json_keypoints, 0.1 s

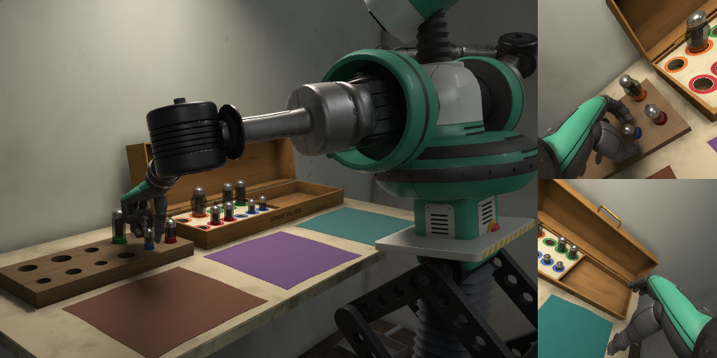R 459 -305 1039, 0 0 -100, 100 0 0, 96, tips 15 -12 123, 21 106 124, 4 106 125, -13 107 122, -28 104 102. L 528 306 845, 0 1 -100, -100 -5 0, 39, tips 15 -20 125, 24 -73 125, 6 -74 125, -10 -40 66, -22 -39 60. Base. Camera -399 932 1209, 66 -72 -21, -73 -68 2
{"right": {"points": [459.1, -305.0, 1159.3, 401.1, -305.0, 1039.4, 517.1, -305.0, 1039.3], "thumb": [14.9, -12.0, 123.1], "index": [21.1, 105.6, 124.2], "middle": [3.9, 106.3, 125.3], "ring": [-12.6, 106.7, 121.6], "little": [-28.2, 104.3, 102.2]}, "left": {"points": [527.2, 304.9, 965.1, 498.5, 304.1, 845.0, 557.0, 307.2, 845.3], "thumb": [14.8, -19.9, 124.8], "index": [24.1, -73.4, 124.9], "middle": [6.2, -73.8, 125.3], "ring": [-10.0, -40.2, 65.8], "little": [-21.7, -38.9, 59.8]}, "base": [0.0, 0.0, 0.000]}

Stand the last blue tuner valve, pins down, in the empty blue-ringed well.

{"right": {"points": [459.1, -305.1, 1159.3, 401.1, -305.1, 1039.3, 517.1, -305.1, 1039.3]}, "left": {"points": [527.1, 304.8, 965.6, 499.7, 304.1, 845.4, 555.7, 307.0, 845.7], "thumb": [14.8, -23.5, 124.8], "index": [24.1, -71.4, 125.4], "middle": [6.2, -71.3, 125.3], "ring": [-10.0, -40.4, 65.1], "little": [-21.3, -39.0, 59.3]}, "base": [0.1, -0.1, 0.000]}
